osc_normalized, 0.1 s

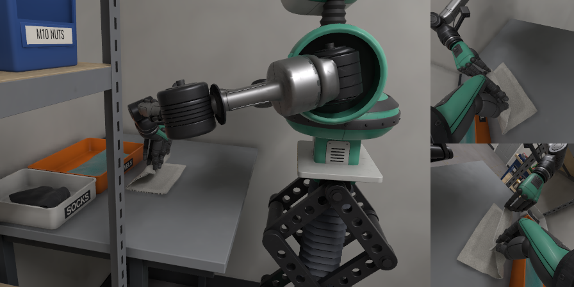R 515 -176 79, 9 4 -100, -3 100 4, 0, tips 16 40 125, 22 54 127, 1 50 126, -12 47 121, -28 49 109. L 488 -16 81, 9 0 -100, 2 100 1, 0, tips 14 -38 125, 21 -53 126, 3 -52 125, -13 -47 122, -27 -49 109. Base. Camera 106 942 470, 20 -94 -29, -97 -22 5

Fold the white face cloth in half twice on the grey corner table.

[-0.055, -0.002, -0.048, -0.002, 0.016, 0.013, 1.00, 0.000, 0.000, 0.000, 0.000, 0.000, 0.000, 0.000, 0.000, 0.000, 0.000, 0.000, 0.000, 0.000, 0.000, 0.000, -0.052, -0.004, -0.044, -0.007, 0.029, 0.015, 1.00, 0.000, 0.000, 0.000, 0.000, 0.000, 0.000, 0.000, 0.000, 0.000, 0.000, 0.000, 0.000, 0.000, 0.000, 0.000, 0.000, 0.000, 0.000]
